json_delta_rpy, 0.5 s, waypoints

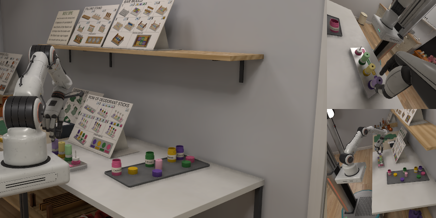R 343 474 112, -3 -2 -100, -72 -69 3, 21, tips 21 37 176, 21 96 178, 9 63 89, -15 60 81, -31 59 74. Base. Camera -337 -1416 626, 57 80 -19, 82 -58 1

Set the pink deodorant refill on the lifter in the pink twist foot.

{"arm": {"position": {"x": 58.4, "y": -78.6, "z": 29.1}, "rotation": {"roll": -0.3, "pitch": 0.1, "yaw": 0.8}, "grip": 0.17, "thumb": {"thumb_x": 0.1, "thumb_y": -1.9, "thumb_z": 0.0}, "index": {"index_x": 0.0, "index_y": 2.0, "index_z": 0.0}, "middle": {"middle_x": -0.3, "middle_y": -2.7, "middle_z": 14.5}, "ring": {"ring_x": 0.1, "ring_y": -2.3, "ring_z": 12.4}, "little": {"little_x": 1.2, "little_y": -1.8, "little_z": 9.2}}, "base": {"forward": -0.1, "left": 0.0, "turn_left": 0.0}}
